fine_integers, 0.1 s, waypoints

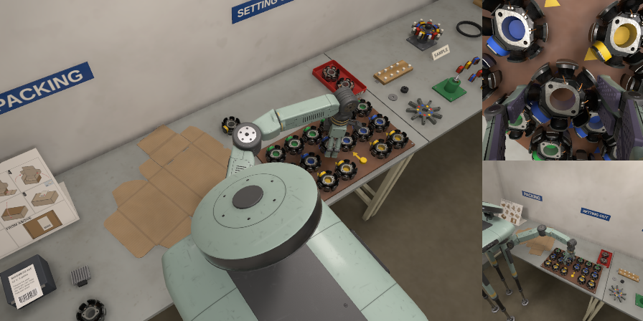R 428 -585 76, 0 1 -100, -77 64 0, 82. Base. Camera -119 190 1225, 48 -31 -82, -55 -83 0
42836,-58480,7595,-13312,28402,51,8167,0,0,0

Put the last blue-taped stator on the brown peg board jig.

42559,-58651,7678,-13404,28390,-16,7160,10,-44,1
